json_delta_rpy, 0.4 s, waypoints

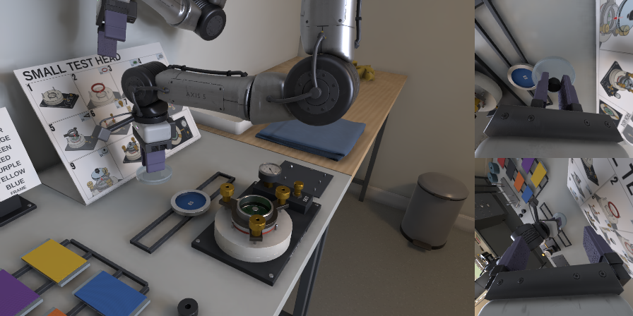R 375 42 315, 3 54 -84, 37 -79 -50, 94. L 292 151 91, 1 0 -100, 40 -91 0, 20. Base. Camera 204 797 464, -13 -87 -49, -99 11 6

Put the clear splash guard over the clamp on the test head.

{"right": {"position": {"x": -0.2, "y": 0.3, "z": 0.2}}, "left": {"position": {"x": -114.0, "y": 84.4, "z": 56.2}, "rotation": {"roll": 0.1, "pitch": 0.2, "yaw": 0.0}, "grip": 0.00}, "base": {"forward": -0.1, "left": -0.1, "turn_left": 0.0}}
